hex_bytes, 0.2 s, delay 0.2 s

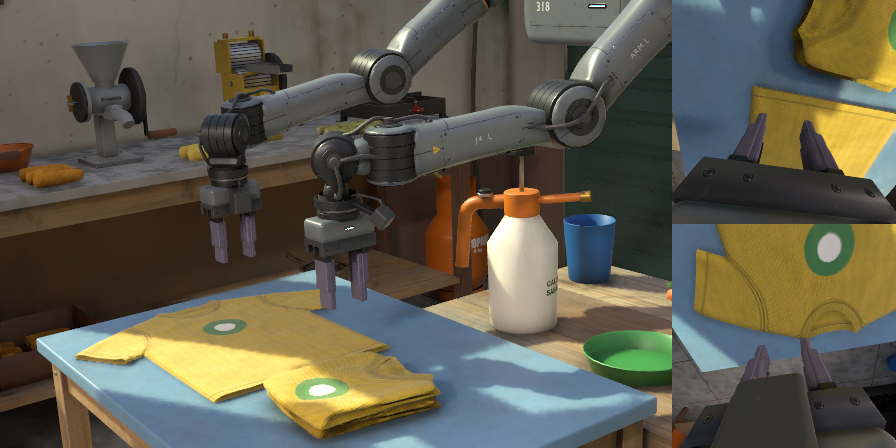R -203 463 1691, 0 100 0, -83 0 -56, 44. L -15 464 1415, 0 100 0, -82 0 -57, 46. Base. Camera 1337, -1 24 97, 100 6 0

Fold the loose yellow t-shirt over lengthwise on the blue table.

7FF7FF87580080080088280280087E80080080083E800800800
